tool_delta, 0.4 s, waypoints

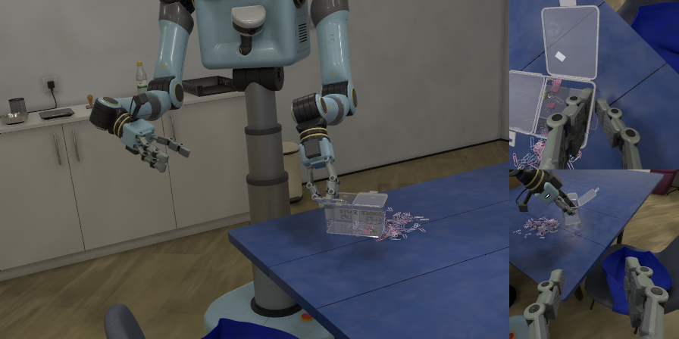R -215 332 1301, 77 44 -47, -53 1 -85, 70. L 120 437 1189, 7 82 -57, -94 24 23, 2. Camera 548, -2 28 96, 100 9 0

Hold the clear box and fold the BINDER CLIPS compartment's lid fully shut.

R500500500500500500500 L501431536530486454498
